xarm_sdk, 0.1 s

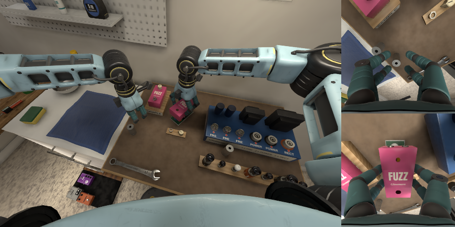R 467 -93 98, 0 0 -100, -77 -64 0, 54, tips 19 -35 131, 19 35 131, -19 35 131, -19 -35 131. L 422 105 121, 0 0 -100, -84 -54 0, 29, tips 19 23 131, 19 -23 131, -19 -23 131, -19 23 131. Base. Camera 125 -6 550, 56 -5 -83, -9 -100 0
right.set_servo_cartesian([467.4, -93.2, 98.1, 180.0, 0.4, -50.5])
right.set_gripper_position(412)
right.move_thumb(18.6, -35.0, 130.6)
right.move_index(18.6, 35.4, 131.1)
right.move_middle(-18.6, 35.4, 131.0)
right.move_ring(-18.6, -35.0, 130.9)
left.set_servo_cartesian([422.3, 105.3, 121.5, 179.8, -0.2, -57.6])
left.set_gripper_position(223)
left.move_thumb(18.6, 22.9, 130.8)
left.move_index(18.6, -22.6, 131.0)
left.move_middle(-18.6, -22.7, 130.9)
left.move_ring(-18.6, 22.6, 131.0)
base.move(0.0, 0.0, 0.0)

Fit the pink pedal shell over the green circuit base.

right.set_servo_cartesian([481.6, -95.2, 69.5, 180.4, 0.0, -50.6])
right.set_gripper_position(296)
right.move_thumb(18.6, -21.4, 128.6)
right.move_index(18.6, 13.2, 126.1)
right.move_middle(-18.6, 13.7, 126.1)
right.move_ring(-18.6, -12.4, 125.9)
left.set_servo_cartesian([422.1, 105.3, 121.5, 179.8, -0.2, -57.6])
left.set_gripper_position(224)
left.move_thumb(18.6, 22.7, 130.5)
left.move_index(18.6, -22.9, 131.0)
left.move_middle(-18.6, -23.1, 131.0)
left.move_ring(-18.6, 22.9, 131.1)
